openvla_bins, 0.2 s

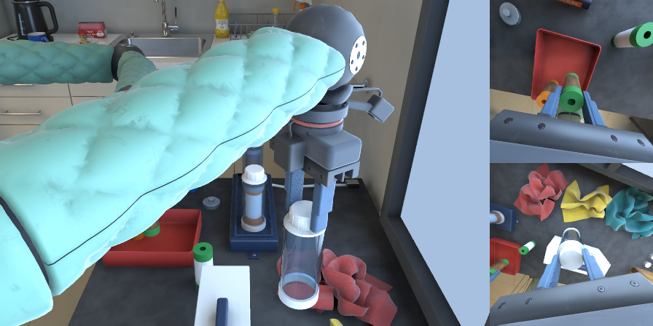R 79 62 535, -1 87 49, 52 42 -75, 41. L -208 79 880, -1 88 48, 0 48 -88, 38. Camera 1416, 0 -88 -48

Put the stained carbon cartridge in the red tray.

128 128 128 128 128 128 71 127 140 135 128 128 127 69
